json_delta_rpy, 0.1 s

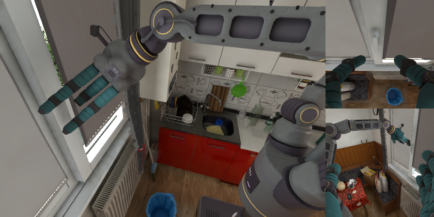R 372 -276 1872, 42 90 -7, 90 -43 -10, 202, tips 0 -119 232, 37 116 235, 0 116 235, -37 116 235. L 938 255 1711, 74 0 -67, 0 -100 0, 74, tips 0 52 232, 37 -164 207, 0 -50 235, -37 -164 207. Camera 597 659 2013, 17 -78 -60, -96 -26 6

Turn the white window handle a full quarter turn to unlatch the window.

{"left": {"position": {"x": 2.6, "y": 0.6, "z": -4.2}, "grip": 0.30, "thumb": {"thumb_x": 0.0, "thumb_y": -5.7, "thumb_z": 0.0}, "middle": {"middle_x": 0.0, "middle_y": 5.7, "middle_z": 0.0}}}
